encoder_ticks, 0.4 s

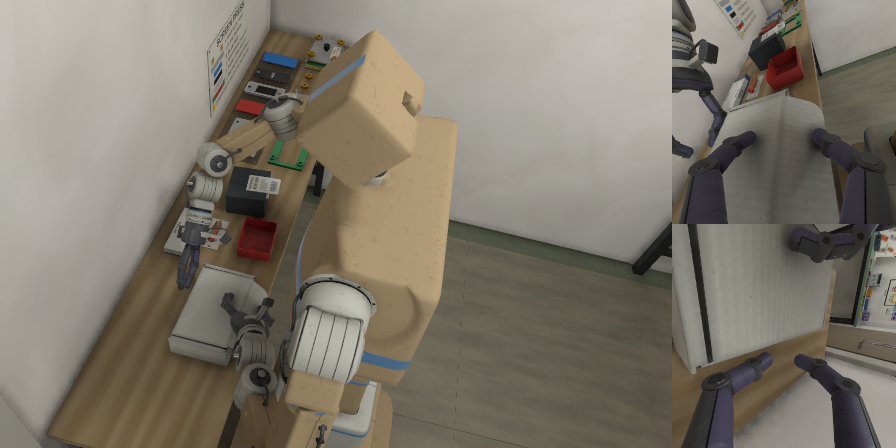R joints 55 24 -84 70 -41 15 36, 392 -30 78, -3 77 -64, 1 64 77, 24, tips 0 -21 146, 0 20 146. L joints 3 30 -64 109 -9 -22 76, 237 -22 69, 33 -79 -51, -89 -10 -44, 64, tips 0 41 146, 0 -40 146. Torso joints 643. Base. Camera 18 675 1242, 4 -65 -76, -97 -21 13
2675,2326,1094,2849,1584,2224,2456,24,0,-21,146,0,20,146,2082,2387,1323,3283,1947,1802,2909,64,0,41,146,0,-40,146,643,0,0,2048

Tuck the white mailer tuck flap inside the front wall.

2675,2327,1095,2853,1584,2222,2457,24,0,-21,146,0,20,146,2043,2403,1318,3389,1980,1721,2880,64,0,40,146,0,-41,146,643,0,0,2048
